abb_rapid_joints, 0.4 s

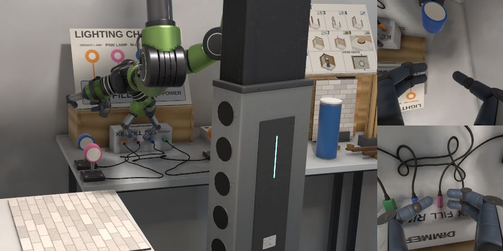R joints -34 19 56 -22 -100 -41, 471 6 57, 3 11 -99, 23 97 11, 24, tips 0 -21 130, 12 20 130, -12 19 131. L joints -21 -28 110 -70 -64 -31, 447 229 200, 82 2 -57, 6 99 12, 43, tips 0 31 129, 12 -30 131, -12 -30 130. Torso joints 811. Base. Camera -1281 1110 644, 78 -58 -25, -59 -81 4
T_ROB_R: MoveAbsJ [-34.2,19.5,55.6,-22.4,-100.1,-41.2], vmax, fine, tool0;
T_ROB_R: g_MoveTo 23.7;
T_ROB_R: Set_thumb [0.0,-21.2,129.8];
T_ROB_R: Set_index [11.5,19.8,130.5];
T_ROB_R: Set_middle [-11.5,19.5,130.6];
T_ROB_L: MoveAbsJ [-20.6,-28.2,110.2,-70.4,-63.7,-31.3], vmax, fine, tool0;
T_ROB_L: g_MoveTo 43.4;
T_ROB_L: Set_thumb [0.0,30.6,129.2];
T_ROB_L: Set_index [11.5,-29.9,130.8];
T_ROB_L: Set_middle [-11.5,-29.9,130.4];
Set_torso [810.7];
Set_base [0.0,0.0,0.0];

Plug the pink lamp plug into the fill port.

T_ROB_R: MoveAbsJ [-36.5,4.4,84.7,-25.4,-106.8,-43.0], vmax, fine, tool0;
T_ROB_R: g_MoveTo 43.4;
T_ROB_R: Set_thumb [0.0,-30.9,129.7];
T_ROB_R: Set_index [11.5,29.8,130.4];
T_ROB_R: Set_middle [-11.5,29.4,130.5];
T_ROB_L: Set_thumb [0.0,30.3,129.5];
T_ROB_L: Set_index [11.5,-30.0,130.7];
T_ROB_L: Set_middle [-11.5,-30.0,130.3];
